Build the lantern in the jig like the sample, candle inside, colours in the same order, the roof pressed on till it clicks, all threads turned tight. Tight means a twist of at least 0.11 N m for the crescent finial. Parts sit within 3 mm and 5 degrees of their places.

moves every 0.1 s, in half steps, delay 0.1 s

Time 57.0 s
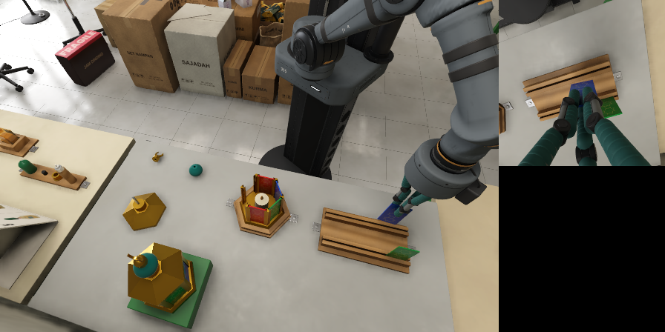C555 R582642315500600499599500512007e561540363

R393472518502532501500
R395472518502532501500
R394472516502532501500
R394472516502532501500
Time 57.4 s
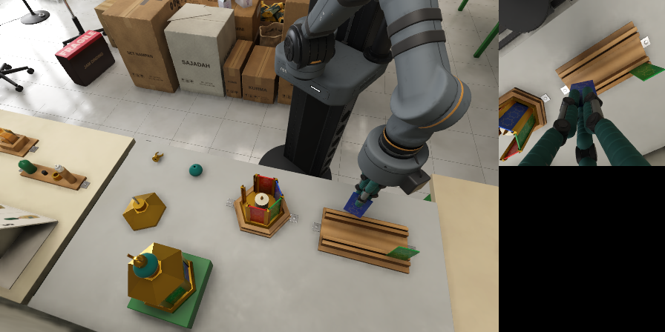C555 R558636319501600499599499487007e546534370

R395472518502532501500
R395472518502532501500
R395472518502532501500
R395472515500530500500
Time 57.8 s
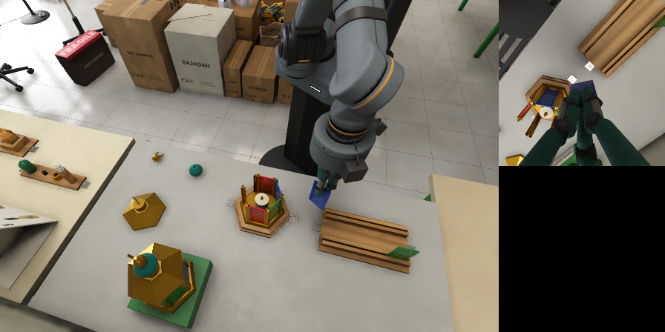C555 R534629322501600500593499463007e533530376

R395472515500530500500
R397472516502532501500
R397474516501532503500
R400482514499528502500
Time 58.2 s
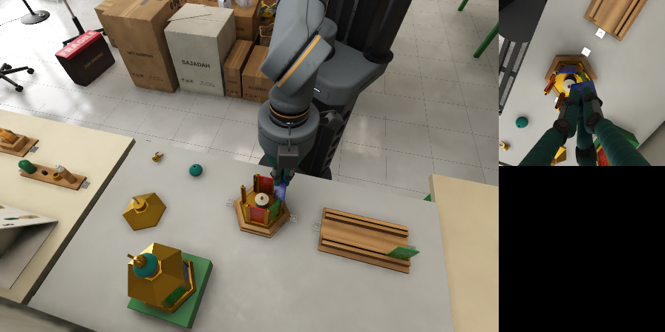C555 R511623326501600500581499442007e522530381

R426508512500522500500
R451532507502514501500
R477538501501508503500
R493530500
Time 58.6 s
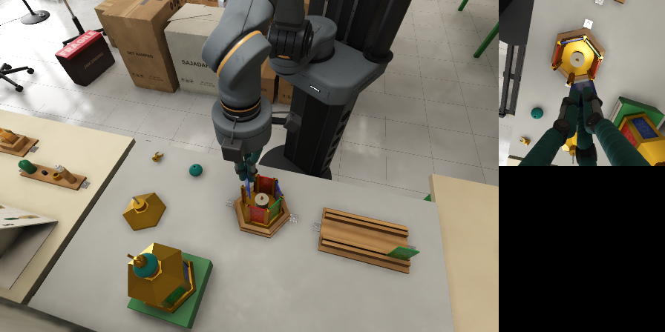C555 R494624329501600500570499429007e513531381

R499514502
hold
hold
R500508500
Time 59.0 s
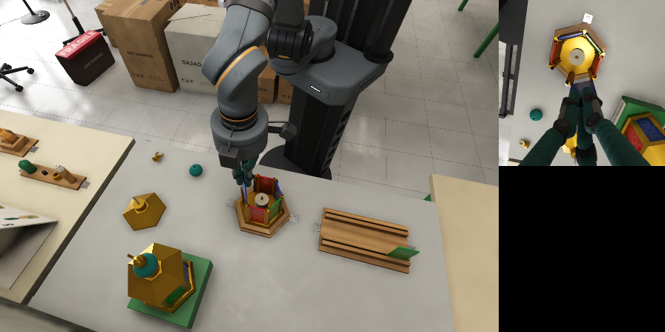C555 R493628329500600500569500428007e513532380

R499514502
R499518502
R499524502
R500538500
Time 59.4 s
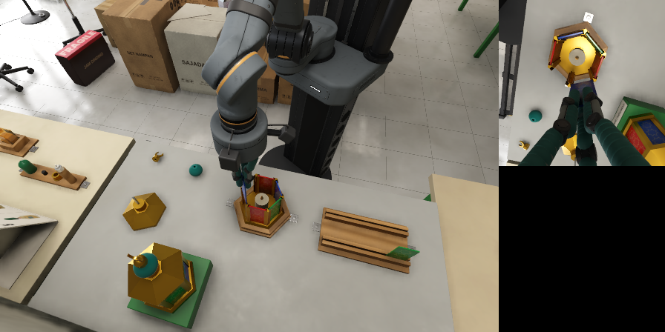C555 R493631329500600500569500428007e512532380

R500550500
R500560500
R500566500
R500558500
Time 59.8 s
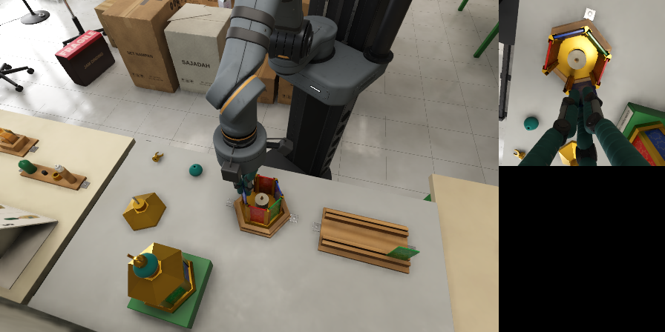C555 R493641329500600500570500428007e511535375

R500544500
R500528500
R499518502
R499510502
